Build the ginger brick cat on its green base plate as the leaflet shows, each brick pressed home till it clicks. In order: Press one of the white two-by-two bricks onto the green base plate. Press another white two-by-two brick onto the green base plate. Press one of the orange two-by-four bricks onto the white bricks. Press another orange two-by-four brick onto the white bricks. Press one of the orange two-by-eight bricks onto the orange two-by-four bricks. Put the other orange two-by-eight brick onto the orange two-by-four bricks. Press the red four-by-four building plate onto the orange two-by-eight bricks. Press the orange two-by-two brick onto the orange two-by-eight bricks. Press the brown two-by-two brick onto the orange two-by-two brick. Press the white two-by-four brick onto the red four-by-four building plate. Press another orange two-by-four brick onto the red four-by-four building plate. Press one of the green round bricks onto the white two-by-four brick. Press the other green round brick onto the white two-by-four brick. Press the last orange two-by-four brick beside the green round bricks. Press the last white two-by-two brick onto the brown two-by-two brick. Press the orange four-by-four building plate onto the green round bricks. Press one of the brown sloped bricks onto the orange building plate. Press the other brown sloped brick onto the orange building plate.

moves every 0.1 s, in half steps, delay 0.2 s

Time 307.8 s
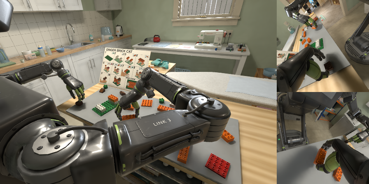C530 R483607371498600499401498488057t515512625i524585625m506585625r490541557l478541552e538559311 L399608422503600499411503546046t515484624i524423625m506423625r490460566l479461559e317569393

R434492547500540500500
R434492547503540499500e478484538
R435492545503538499500e476476542 Le503500502
R435492545502538501500e470474547
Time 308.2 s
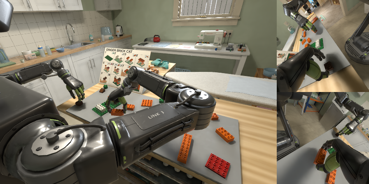C530 R466605384499600499402499521057t515512625i523585625m506585625r490543556l478542551e534558320 L399608422503600499411504546046t515484624i524423625m506423625r490460566l479461559e317569393

R435496545502538501500
R434490547503538499500
R438496545501538498500
R443502541503534499500
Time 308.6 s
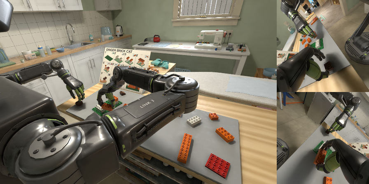C530 R451604394498600500412498548057t515512625i523585625m506585625r490543556l478542551e528553330 L399608422503600499411504546046t515484624i524423625m506423625r490460566l479461559e317569393

R455510530503524499500e459484538
R472516520500514500500
R489516509
R499510502503502499500
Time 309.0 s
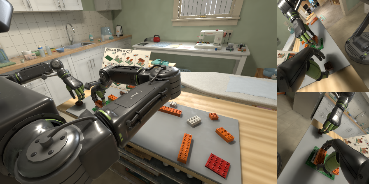C530 R439606403499600501425499566057t515512625i523585625m506585625r490543556l478542551e518548340 L399608422503600499411504546046t515484624i524423625m506423625r490460566l479461559e317569393

R501506498
R501502496
hold
hold
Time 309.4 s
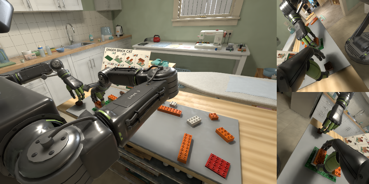C530 R439608404499600501426498567057t515512625i523585625m506585625r490543556l478542551e517549341 L399608422503600499411504546046t515484624i524423625m506423625r490460566l479461559e317569394

hold
R498500496
R496498495500498500500
R499500494
R503500495
R505500496
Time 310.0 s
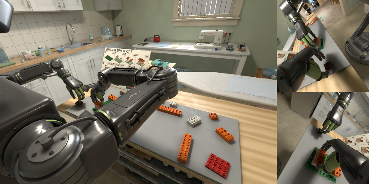C530 R438608404499600502426498567057t515512624i523585625m506585625r490543556l478542551e517549341 L399608422503600499411504546046t515484624i524423625m506423625r490460566l479461559e317569394

R506500499
R502500501
R499500502
R498500499
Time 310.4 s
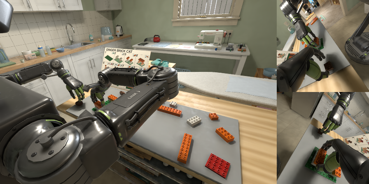C530 R438608404499600502425498566057t515513624i523585625m506585625r490543556l478542551e517549341 L399608422504600499411504546046t515484624i524423625m506423625r490460566l479461559e317569393

R498500496
R499500497
R502502497
R502508497
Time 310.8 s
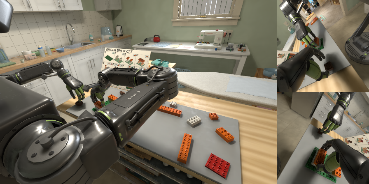C530 R438608404499600502425498567057t515512624i523584625m506584625r490543556l478542551e517549341 L399608422503600499411504546046t515484624i524423625m506423625r490460566l479461559e318569394

R501514498
R501518498496500495500
R501520498491500492500
R499522497493500493500
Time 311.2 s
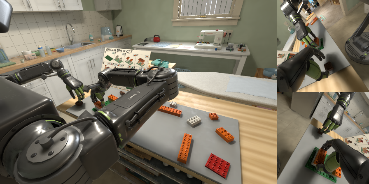C530 R438608404499600502425498567057t515512624i523584625m506584625r490543556l478542551e517550341 L399608421503600499411503546046t515484624i524423625m506423625r490460566l479461559e317569394

R501522496497500498500
R505522493505500506500
R506522492513500514500
R506522495508500510500
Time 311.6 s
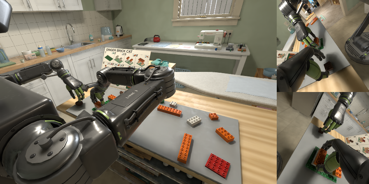C530 R438609404501600500426501567057t514511624i523583625m506583624r490543556l478542551e515549343 L399608422504600499411504546046t515484624i524423625m506423625r490460566l479461559e318569394

R504522498
R503520499493500493500
R500518500487500486500e476488520
Re483494515
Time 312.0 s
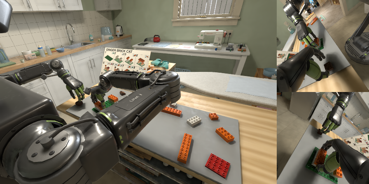C530 R438609404495600505426493567057t514511624i523584625m506584625r490543556l478542551e518552340 L399608421504600499411504546046t515484624i524423625m506423625r490460566l479461559e318569394

R503518495500500500500
R503516495502500504500
R503516495
hold
